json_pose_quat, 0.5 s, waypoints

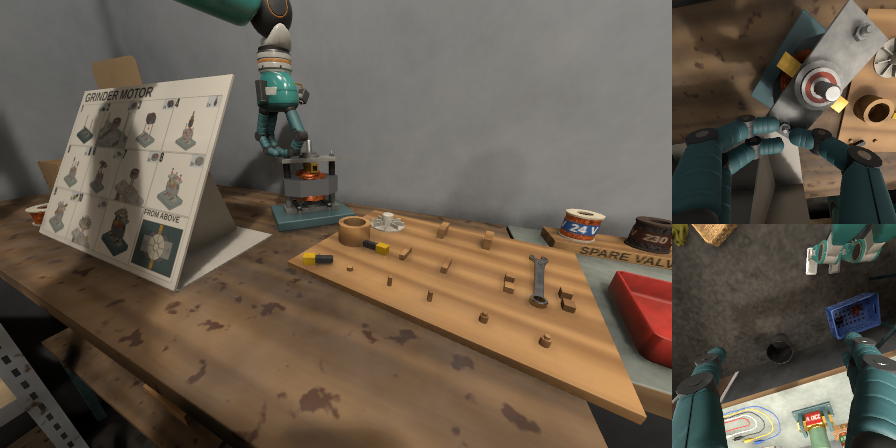R 304 -357 195, 0 0 -100, 0 100 0, 126, tips 0 -75 146, 12 74 147, -12 74 147. L 453 489 138, 0 0 -100, 13 -99 0, 6, tips 0 14 130, 12 -13 132, -12 -7 130. Base. Head 44 23. Camera 174 65 200, 66 65 -38, 70 -71 0
{"right": {"position": [0.304, -0.357, 0.195], "rotation": [0.002, -0.001, 1.000, 0.000], "gripper": 0.126, "thumb": [0.000, -0.075, 0.146], "index": [0.012, 0.074, 0.147], "middle": [-0.012, 0.074, 0.147]}, "left": {"position": [0.453, 0.489, 0.138], "rotation": [0.001, 0.998, 0.065, 0.002], "gripper": 0.006, "thumb": [0.000, 0.014, 0.130], "index": [0.012, -0.013, 0.132], "middle": [-0.012, -0.007, 0.130]}, "base": [0.000, 0.000, 0.000], "head": [0.775, 0.395]}

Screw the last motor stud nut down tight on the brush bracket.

{"left": {"position": [0.455, 0.487, 0.138], "rotation": [0.001, 0.963, 0.269, 0.003], "gripper": 0.009, "index": [0.012, -0.014, 0.132], "middle": [-0.012, -0.012, 0.130]}}
